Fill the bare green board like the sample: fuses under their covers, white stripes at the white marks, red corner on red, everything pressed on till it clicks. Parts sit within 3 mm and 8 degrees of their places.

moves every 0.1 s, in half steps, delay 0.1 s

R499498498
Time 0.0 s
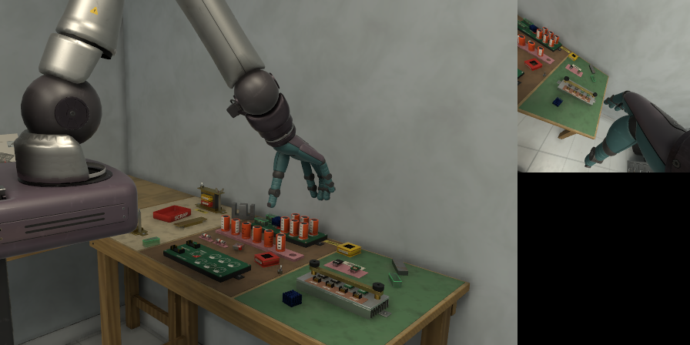C513 R519565480500600500580500561096t515488623i521606624m504606625r487607622l472604602e451440457

B504502500
B513508500
R500500500 B525516500
B537524500
B546529501
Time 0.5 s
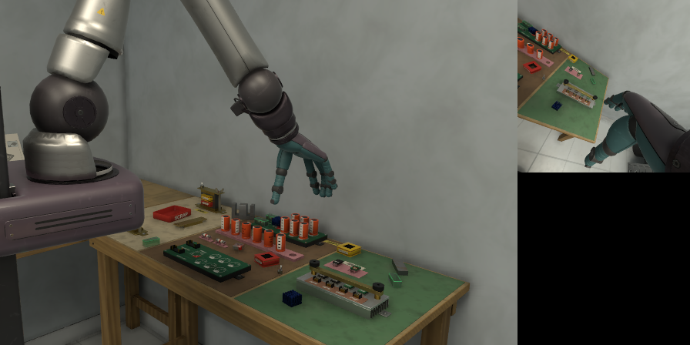C513 R520564484500600500580500561096t515488623i521606624m504606625r487607622l472604602e453440462

B552532501
B553533501
B551532500
B545528500
B536522500
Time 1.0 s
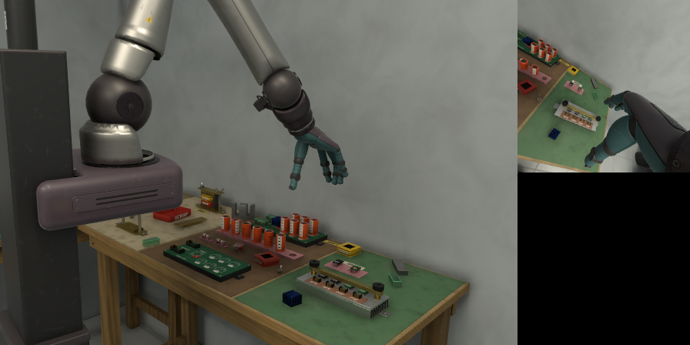C513 R531565514500600500579500561096t515488623i521606624m504606625r487607622l472604602e463440490

B524515500
B511507500
hold
hold
hold
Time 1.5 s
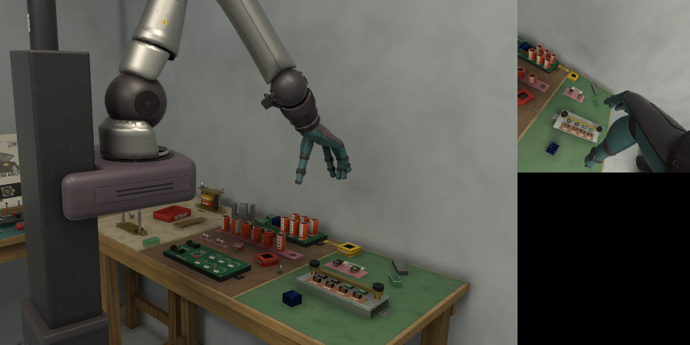C513 R535565525500600500579500561096t515488623i521606624m504606625r487607622l472604602e468439502

hold
hold
hold
hold
hold
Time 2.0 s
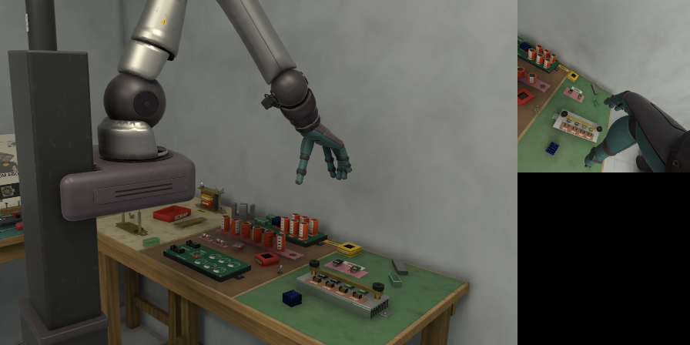C513 R536565526500600500579500561096t515488623i521606624m504606625r487607622l472604602e468440502

R499498498
R500494504499500498500
R499486516500500496500
R497476533498500492500
R493462553499500489500
R488450569498500487500
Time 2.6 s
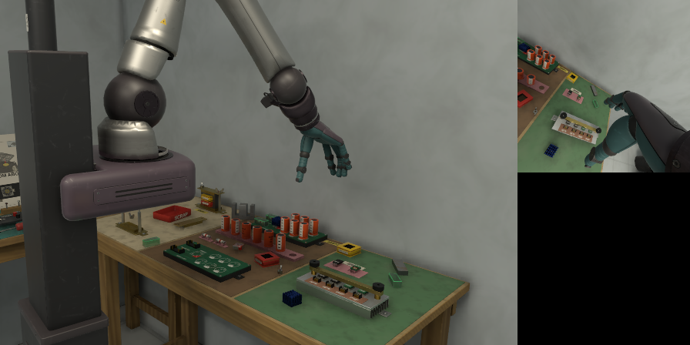C513 R536563528502600499579499561096t515488623i521606624m504606625r487607622l472604602e466439502

R478438583499500485500
R463430595501500484500
R445424600503500487500
R427422603503498492500
R409422598503498496500
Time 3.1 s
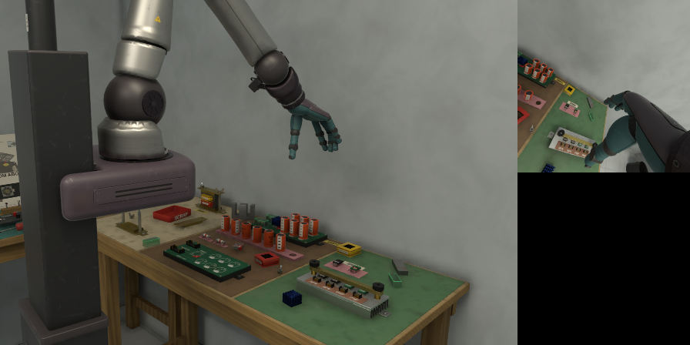C513 R533553543511599499579492561096t515488623i521606624m504606625r487607622l472604602e454436500

R392424591504496500500
R376430579505496504500
R367438566502494508500
R365446551499494512500
R371454537498492514500
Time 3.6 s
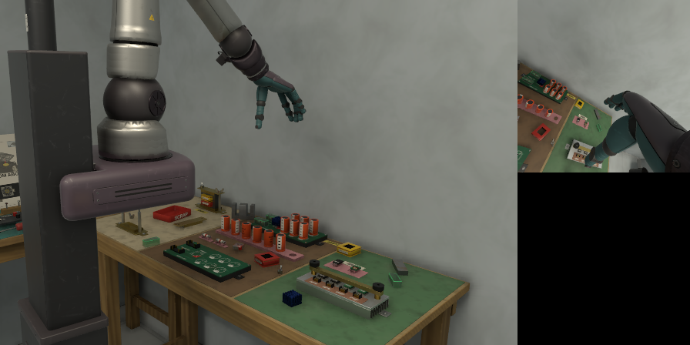C513 R509536564512599501578490562096t515488623i521606624m504606625r487607622l472604602e443433487

R379462523499492516500e490502445
R396470513498492514500
R415478505497492513500
R438484502498494510500
R468492499
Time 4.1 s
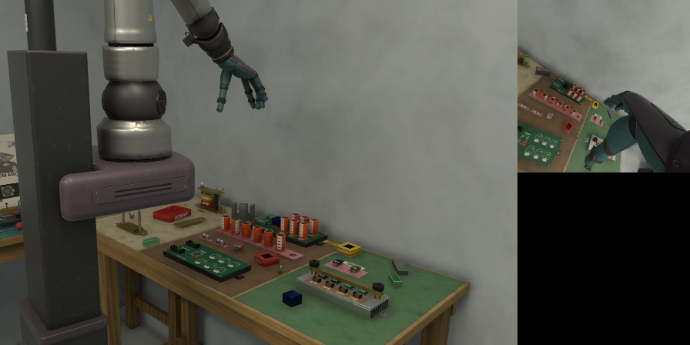C513 R485528570503600501575498566096t515488623i521606624m504606625r487607622l472604602e440433477

hold
hold
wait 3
R501498497
R502498495
hold
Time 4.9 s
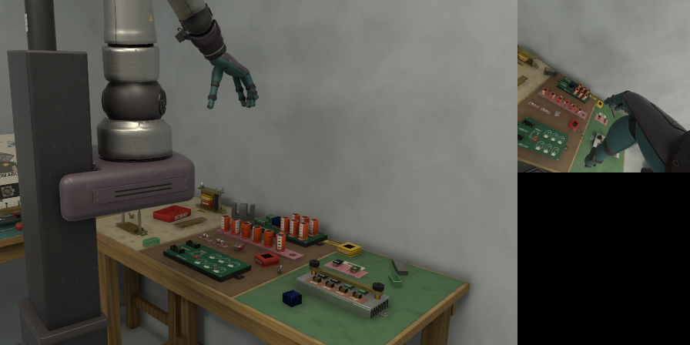C513 R481528570500600500574500567096t515488623i521606624m504606625r487607622l472604602e440433475

hold
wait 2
R499500498
R499506498e504508498
R501514497e504516498
R501524497e502526499
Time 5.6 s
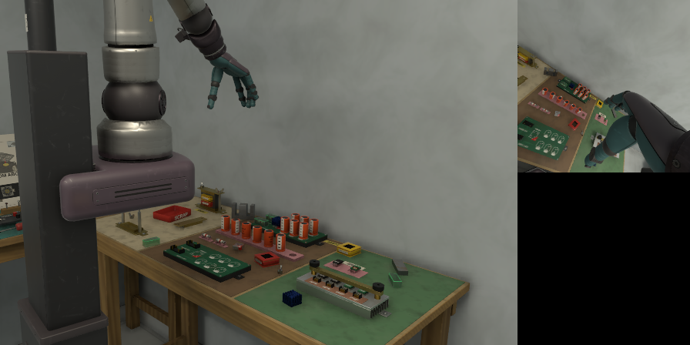C513 R481528570500600500574500567096t515488623i521606624m504606625r487607622l472604602e440434474

R501532497e499534498
R501542497e500544500
R499550498e500550500
R501558497e499554503
R501566497e499554507
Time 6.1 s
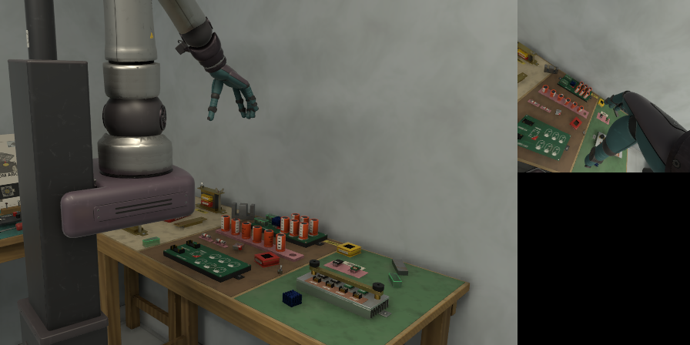C513 R481536570500600500574500567096t515488623i521606624m504606625r487607622l472604602e440441474

R501566497e501554506
R501560497e501554502
R501552497e501556497
R499554498e500556500
R499552498e499556498
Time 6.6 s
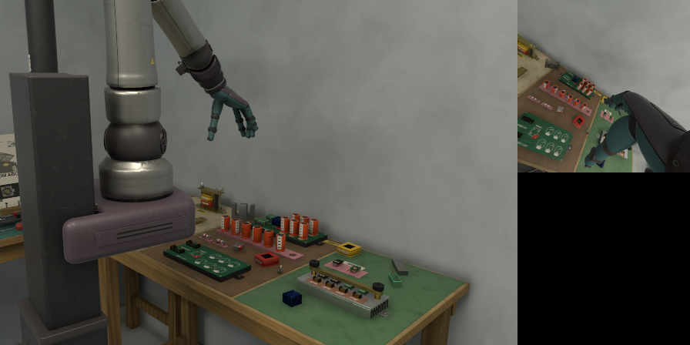C513 R481549570500600500574500567096t515488623i521606624m504606625r487607622l472604602e440452475

R499554498e500556500
R501554497e500556500
R501552497e499556498
R501554497e500556500
R501556497e500556500
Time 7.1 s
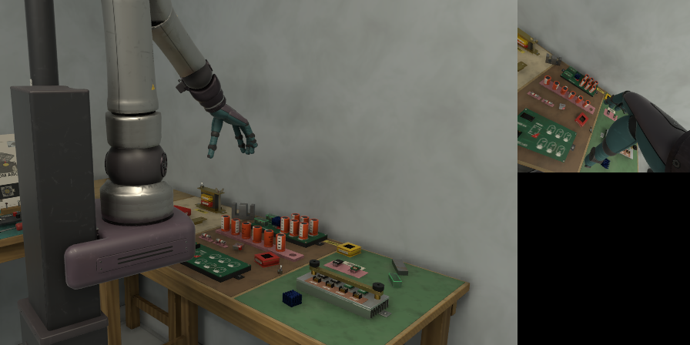C513 R481560570500600500574500567096t515488623i521606624m504606625r487607622l472604602e440464475

R501556497e500556500
R501554497e500556500
R499554498e500554500
R499554498e500554500
R499552498e500554500
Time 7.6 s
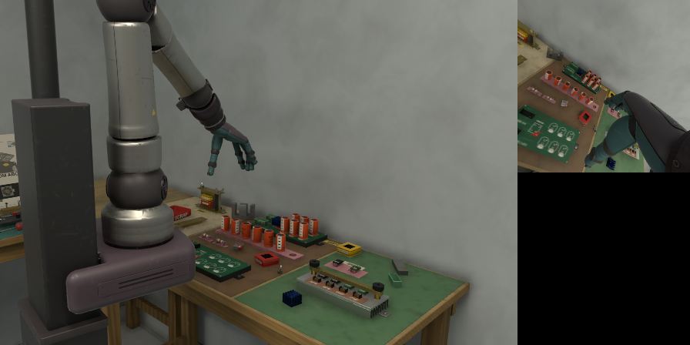C513 R481571570500600500574500567096t515488623i521606624m504606625r487607622l472604602e440475475

R501552497e499554498
R501552497e500554500
R501552497e500554500
R501554497e500554500
R501552497e500554500
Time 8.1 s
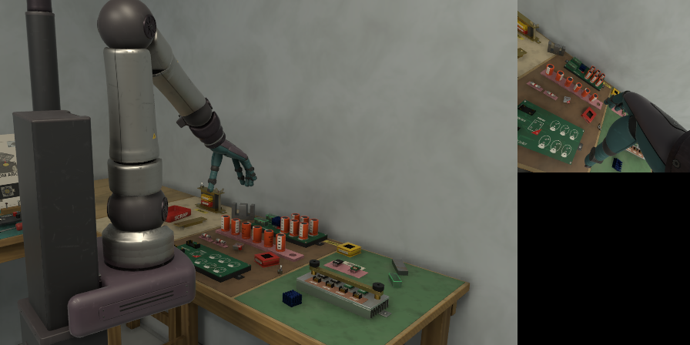C513 R481583570500600500574500567096t515488623i521606624m504606625r487607622l472604602e440486475

R501554497e500554500
R501554497e500554500
R499554498e500554500
R499552498e500554500
R499552498e500554500
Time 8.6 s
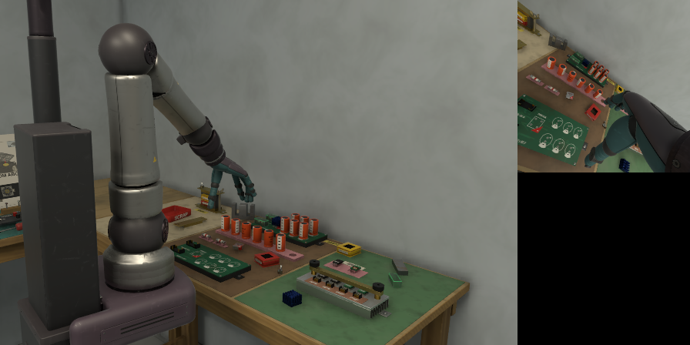C513 R481593570500600500574500567096t515488623i521606624m504606625r487607622l472604602e440498475

R501550497e501554497
R501552497e500554500
R501552497e500554500
R499552498e500554500
R501552497e500554500
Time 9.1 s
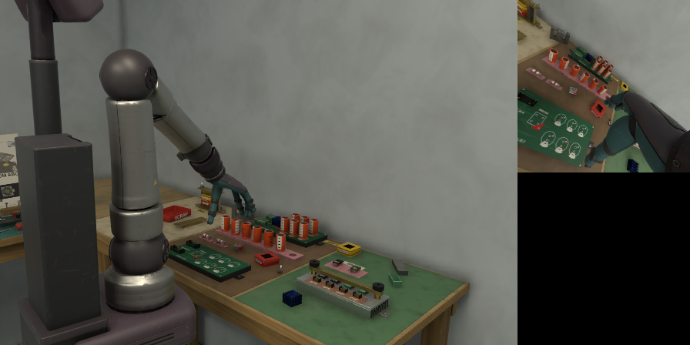C513 R481605570500600500574500567096t515488623i521606624m504606625r487607622l472604602e440509475

R501548497e501554497
R501544497e500554496
R499536498e501550493
R499526498e500538496
R500516500e501522497
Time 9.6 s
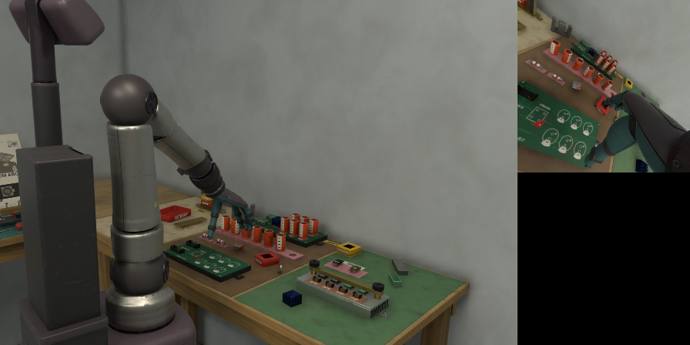C513 R481615570500600500574500567096t515488623i521606624m504606625r487607622l472604602e440520474

hold
hold
R501502497
hold
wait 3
Ri498500500m500487500r500495501
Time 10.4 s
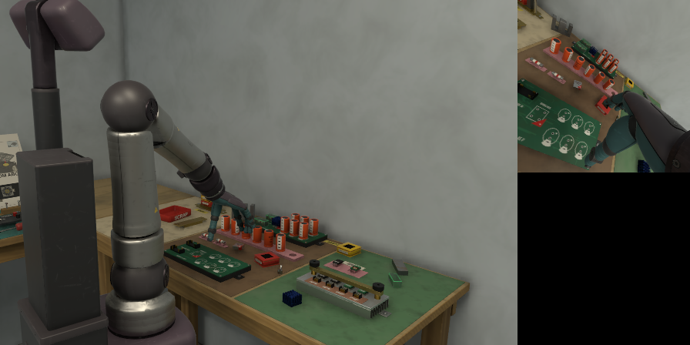C513 R481616570500600500574500567096t515488623i521606624m504606625r487607622l472604602e440522474

Ri496500500m500461491r500472499l501485506
Ri495500500m501444468r501440477l505454502
Rm502455454r502443452l507438477
Ri498500500m502479461r505469448l506455454
Rr502494470l504484459
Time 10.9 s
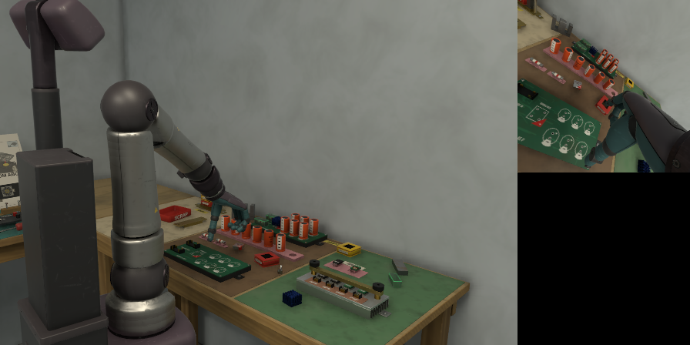C513 R481616570500600500574500567072t515488623i516604624m505545586r490542586l477545592e440522474

Rr500500490l500499479
Rr500500498l501500497
R499500503t500509501i500491501r500500498l501500498
R499498512t500512501i500489501
R494498532500498500500t500513500i500487499
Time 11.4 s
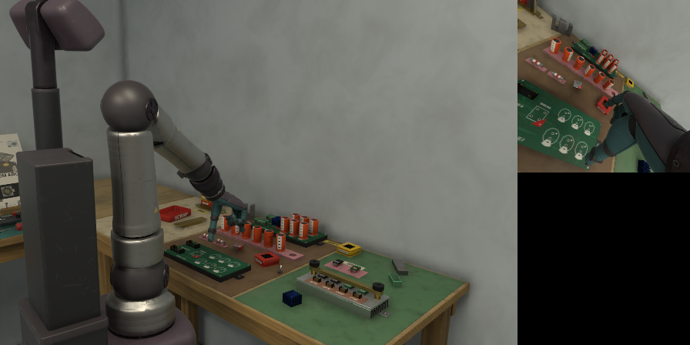C513 R481616570500600500574500567068t515490624i515603625m506544575r490540567l479538562e440522474

R490498568500496500500t500510496i500486490
R485500602500494500500t500511490i500485483
R481500629501494502500t501512484i501489486
R479506643501494502500t501511486i501491492
R477518649501494502500t501512492i501490498
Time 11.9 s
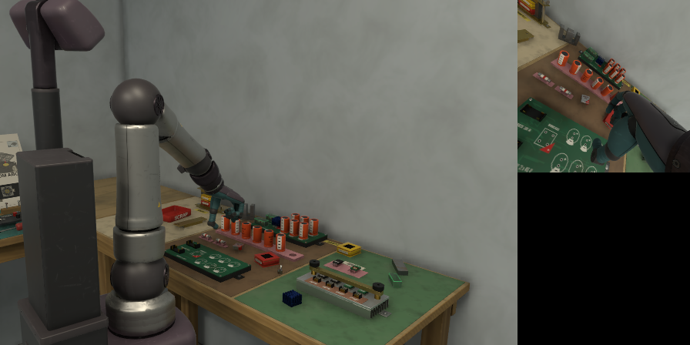C513 R479616587500600500572500569032t516513612i516577609m506544575r490540566l479539560e441522488

R476538642500494500500t501510497i501495499
R481560620t501510499i501495500
R486578590502496499500t500502500i500499500
R492586554t500504498i502490496m500500498r500500498l500501498
R497580524t499500500i500497500m500500499r499500500l500500499
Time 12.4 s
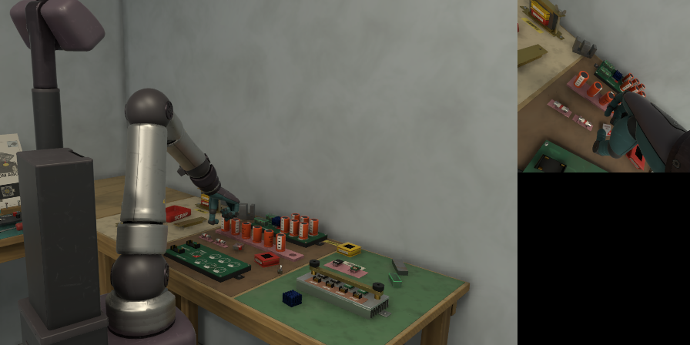C513 R475625612500600499570501572015t517526606i517568607m506544575r490540566l479539560e441528516

R498560505t500502500r500500501
R499538498t501506498i501495499r500500501
Rt501501501i500501501m500500501
Rt500499501
hold
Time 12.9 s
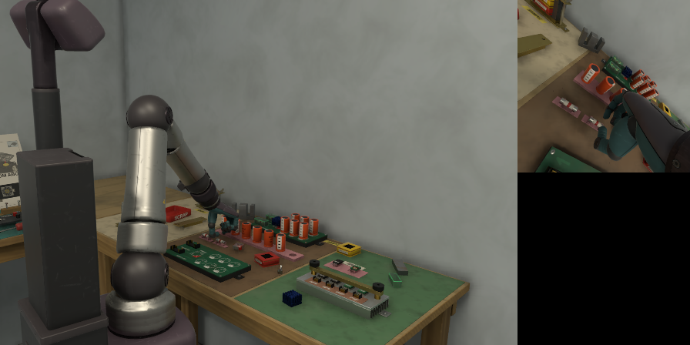C513 R474637615500600500569500572008t518530606i518563607m506544574r490540566l479539559e439532525

R501500497
hold
hold
R500500500
R499504503
R501510506
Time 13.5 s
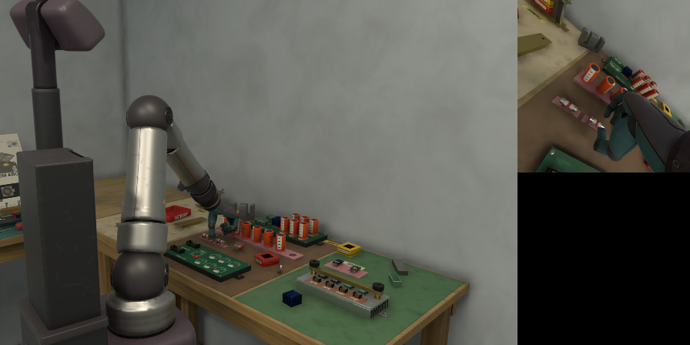C513 R474638616500600500569500572011t517528607i518565608m506544574r490540566l479539559e439532525

R501518506
R501524506
R501528502t500504500i500496500
R500522500t500505500i500495500
R499514498i500495500
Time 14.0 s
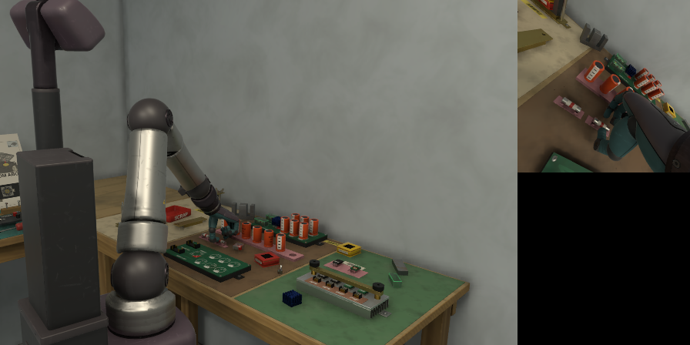C513 R475642617500600500569500572009t517530607i518563608m506544574r490540566l479539559e438534528

R498508496i501495500
R498502496500498500500t500502500i501495500
Rt500502500i501495500
Rt500499500i500495500
Rt500499499i500499499
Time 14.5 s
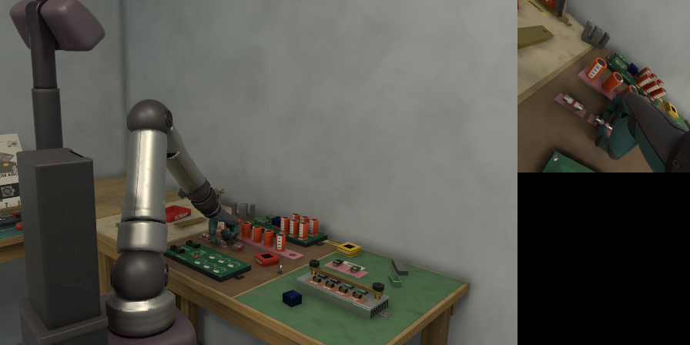C513 R474644617500600500569500573001t517534607i519556608m507544574r490540566l479539559e438535530

Rt500503498i500498498m500500498r500500499l500500499
Rt501505497i501497497m500500497r500500497l501500497
Rm500500497
Rt501504498i501496498m500500497r500500497l501501497
Rt500504499m500500497r500500497
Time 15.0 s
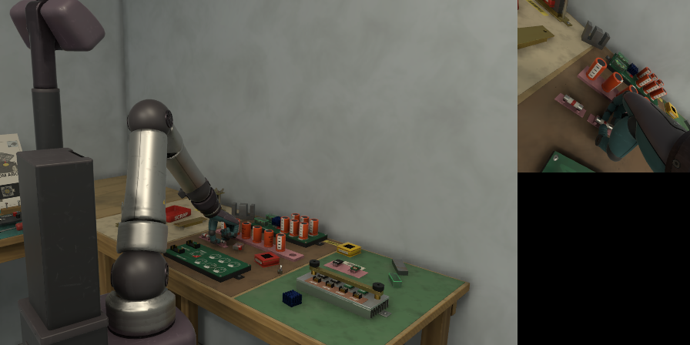C513 R474644617500600500569500573000t518535605i519555607m507544571r490540563l479539557e438535529

R499498498m500500497l500500498
Rm500500497r500500497l500500498
hold
Rm500500497r500501497l500501498
hold
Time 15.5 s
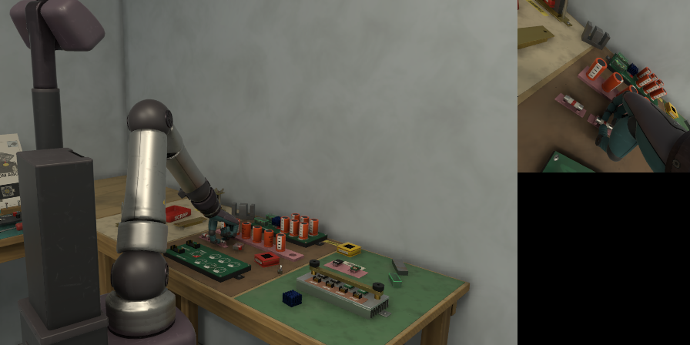C513 R474644617500600500569500573000t517535606i519555607m507544567r490540559l479540553e438535529

Rm500500497l500501498
Rm500501498r499501499
R499494498
R499482498
R495466494m500500499r500501499l500501500
R481444485500502500500
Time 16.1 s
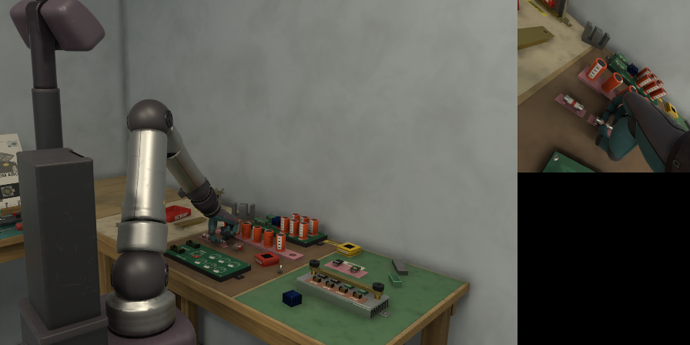C513 R474643617500600500569500573000t517535606i519555607m507545563r490542557l478541551e438535529

R463434472
R439434459500504500500
R423456447500506500500
R415492440
R420522444500506500500
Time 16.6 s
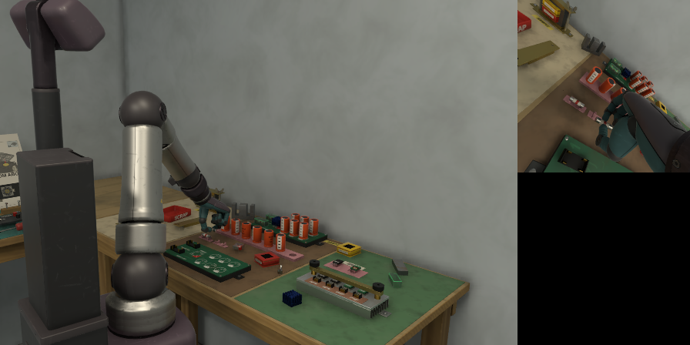C513 R466632612500600500570500571000t517535606i519555607m507545563r490542556l478542551e436529518

R440534457
R460530471
hold
R492508493
hold
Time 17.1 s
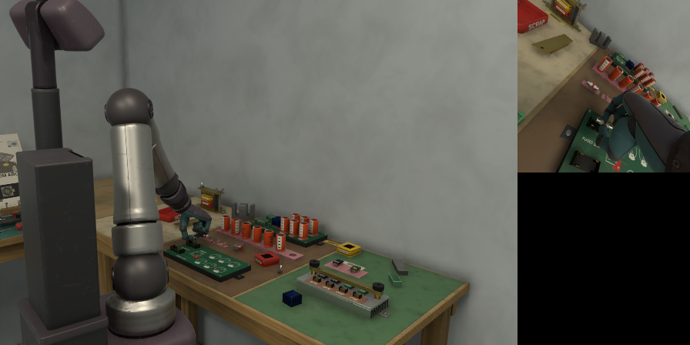C513 R454636604500600500572500569000t517535606i519555607m507545563r490542556l478542551e430528514

hold
R499498498
Rt501504498i500495498r500501500
R501500497500502500500t501507497i501493497
R501502497501506502500t501508496i501492496
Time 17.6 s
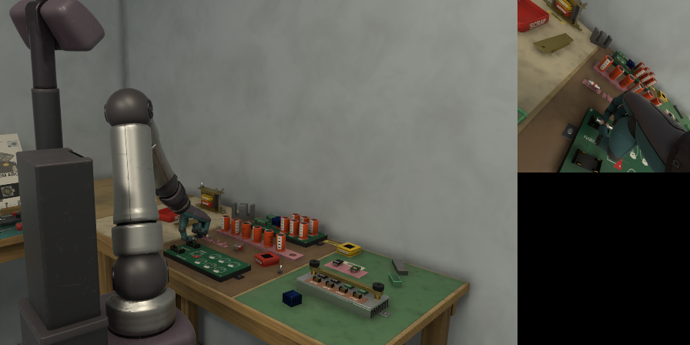C513 R454637603500600500572500569000t517535606i519555608m507545563r490543556l478542551e430528514

R499506498i502492496
R499510498t502509496
R499512498r500500499
R501512497i500492495
R501512497
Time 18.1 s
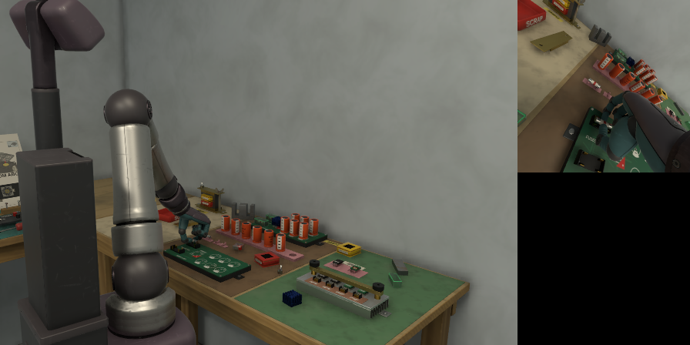C513 R454639603499600500574501567000t518535606i520554608m507545562r490543556l478542551e429529515

R501514497
R499516498
R499518498
R499516498
R498514496499500498500
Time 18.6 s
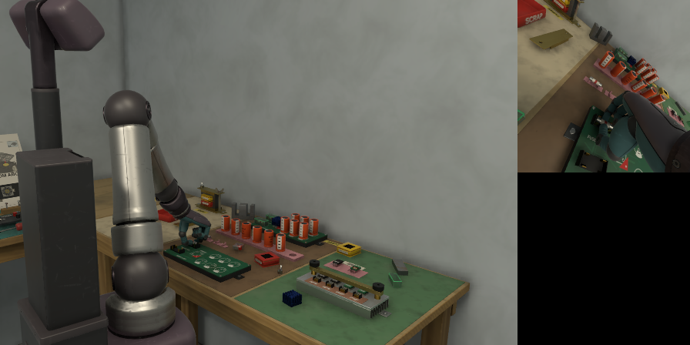C513 R454641603499600501574500567000t518536605i519555607m507545562r490543556l478542551e429529517

Rt501508498i501492497
hold
hold
R499506498t501505499i501495499
R499502498t500501500i500499500
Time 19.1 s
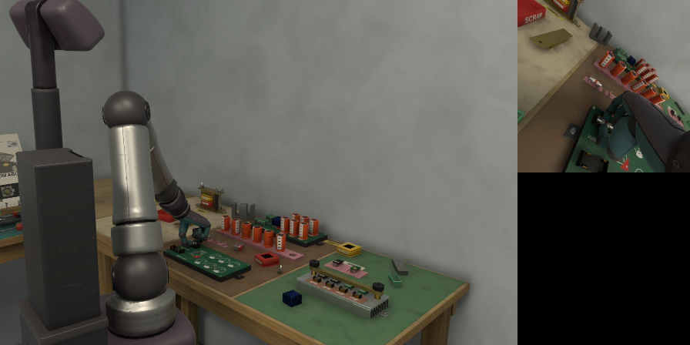C513 R454641604500600501574500567000t517536605i519555606m507545562r490543556l478542551e428530517

R499498498t500498500i500501500
R499496498500500500500t500496500i499503500
R501486497t500495501i499503500
R501474497t500502501i500499500m500499512r500497510l501497508
R501470497t501509498i501492497m500499509r500498508l501497507
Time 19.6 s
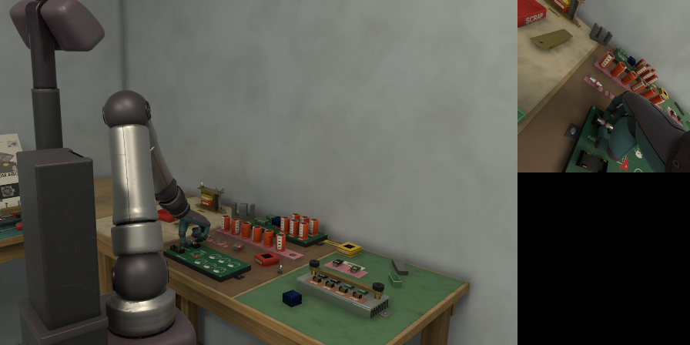C513 R454640604500600500574500567005t517531605i518558607m507544563r490543556l478542551e428530517

R501474497t502515494i503487494m500500504r500499503l501499503
Rt500502501i500497502m499500503r500500503l500500503
Rt499499503i499500504l500500502
hold
R499500498t500503500i500499500
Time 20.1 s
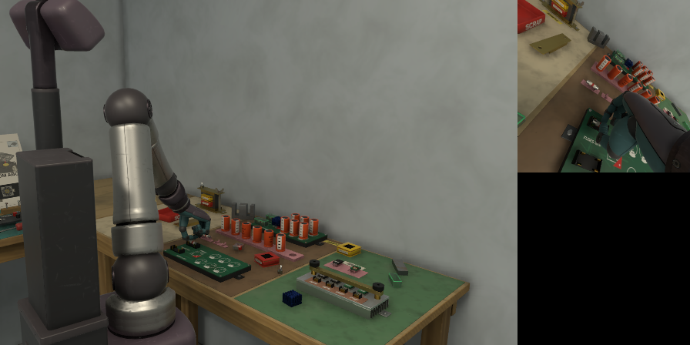C513 R454636603500600500574500567000t517538607i519552608m506543573r490540566l479539559e430528514

R501502497t500505500m500501501
R501506497t501505497i501495496m500501500r500500499
R501508497t501505497i502493496m500500497r500500497l501500497
R500512500t501501498i501496498
R499514498t500501499m500500497r500500497
R501516497t500501499i499498499m500500497r500500497l500500498
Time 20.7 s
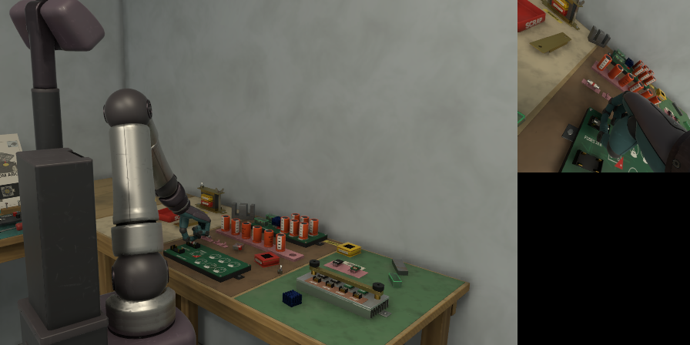C513 R454637603500600500574500567000t518540606i521551607m506543572r490540564l479539558e429529515

R501518497t501504498i500496498r500501498l500501498
R501522497t502510495i502491495m500501498
R501518497t503515492i503487492m500501498r500501498l500501498
R501520497m500500497r500501497
Rm500500497l500501498
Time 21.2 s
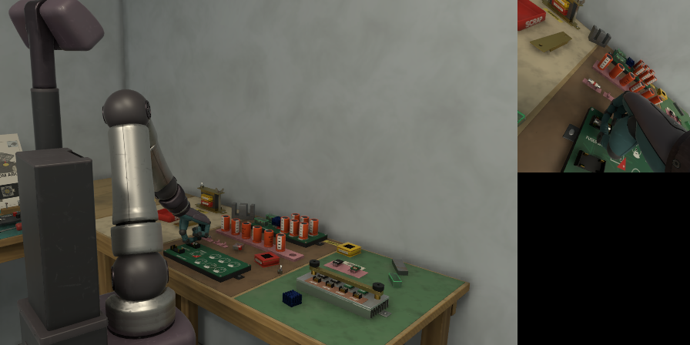C513 R454639604500600501574499567000t517539604i520550606m506544568r490541560l479540554e429529516

Rm500500497r499501498l500501498
Rm500501498r499501498
Rm500501498
Rl500500499
Rr500501499
R501512497
R501502497
